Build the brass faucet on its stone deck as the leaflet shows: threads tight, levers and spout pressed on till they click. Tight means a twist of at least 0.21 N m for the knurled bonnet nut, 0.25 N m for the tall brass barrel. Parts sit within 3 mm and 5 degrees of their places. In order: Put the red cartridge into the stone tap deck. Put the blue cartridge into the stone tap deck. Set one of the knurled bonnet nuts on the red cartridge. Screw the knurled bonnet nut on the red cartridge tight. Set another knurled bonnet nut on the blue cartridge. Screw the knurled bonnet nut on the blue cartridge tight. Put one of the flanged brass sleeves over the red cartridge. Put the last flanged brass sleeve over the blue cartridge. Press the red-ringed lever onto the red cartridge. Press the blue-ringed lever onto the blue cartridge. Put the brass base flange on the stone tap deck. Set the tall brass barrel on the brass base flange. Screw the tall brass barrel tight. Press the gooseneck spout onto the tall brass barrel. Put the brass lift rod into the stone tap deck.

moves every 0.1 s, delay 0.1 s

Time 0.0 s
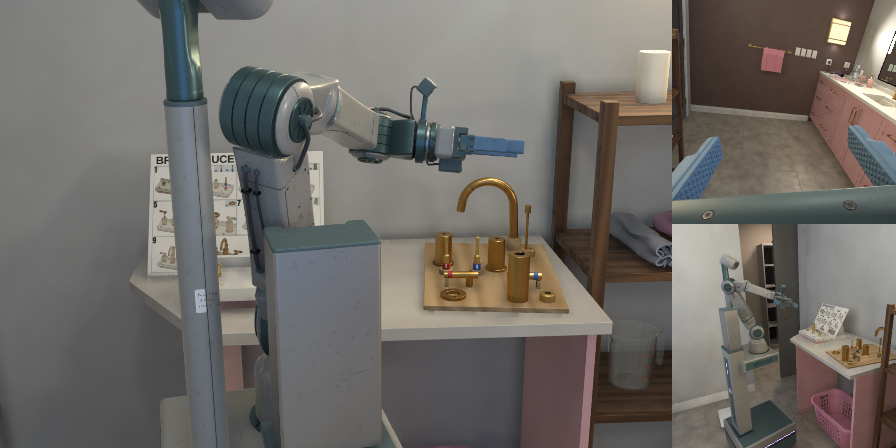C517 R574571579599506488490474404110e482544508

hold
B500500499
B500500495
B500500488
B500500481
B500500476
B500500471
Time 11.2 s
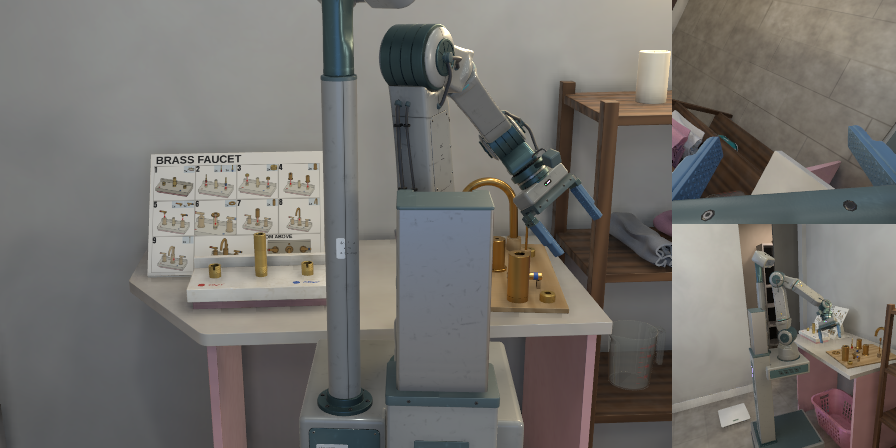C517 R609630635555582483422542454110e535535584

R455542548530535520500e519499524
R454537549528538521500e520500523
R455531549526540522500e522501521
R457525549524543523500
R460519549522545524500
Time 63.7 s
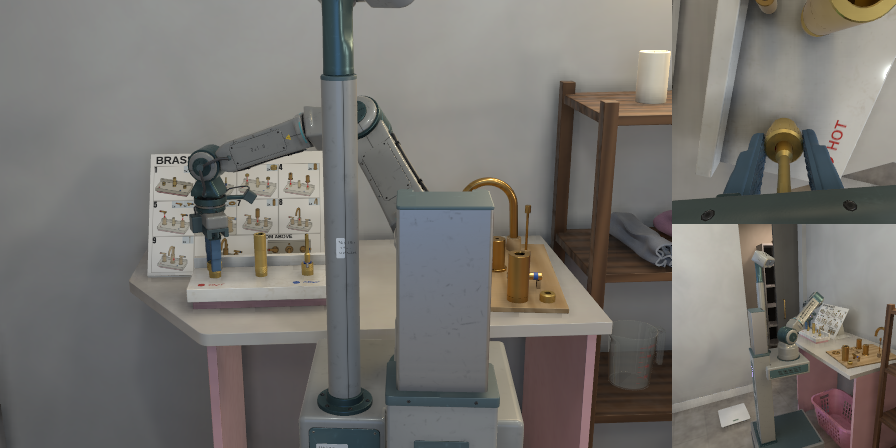C517 R430659688499600501521501402032e512577661

R502501501500516499500
hold
hold
R500500500500500500500
hold
hold
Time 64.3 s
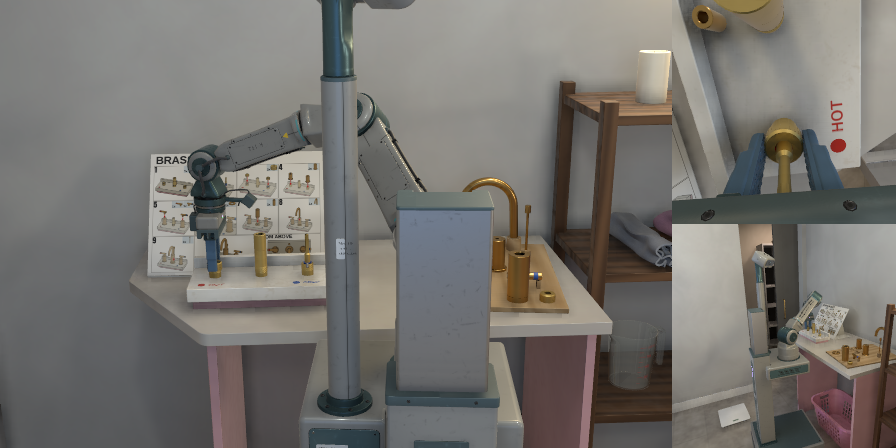C517 R430659688499600501500501400032e511576660

hold
R501500500500500500512
hold
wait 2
R500500500500499500500
R500500500500490500500
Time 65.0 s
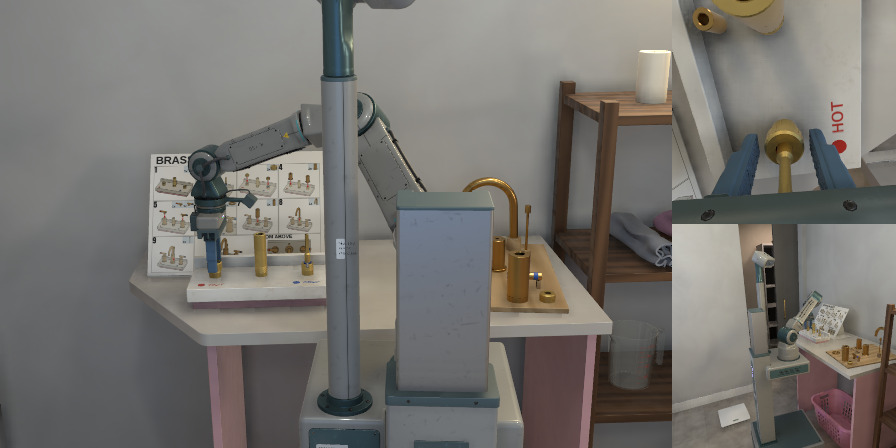C517 R430659688499600501500501400044e511576660

R501501501500477500500
R501501501500464500500
R501500500500453500500
R500500500500447500500
R500500500501445500500
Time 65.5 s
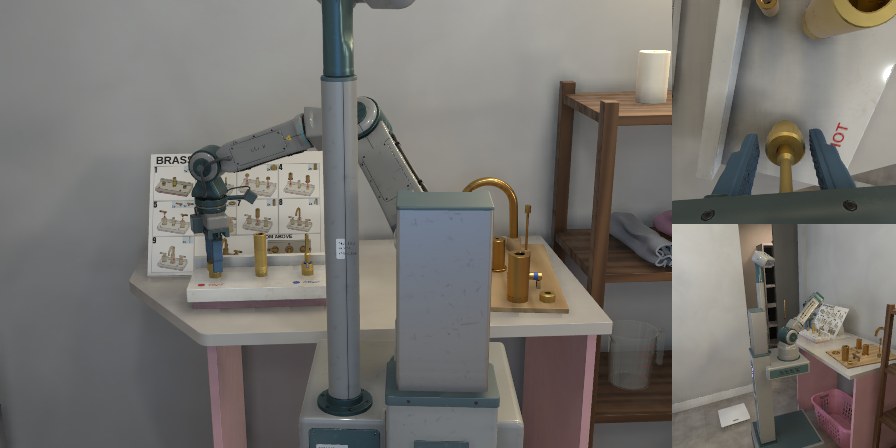C517 R431659688499600500556501417044e513580664

R500500500501444500500
R500499500500444500500e506514510
R500500500500445499500
R500500500501445500500
R500500499500445500500
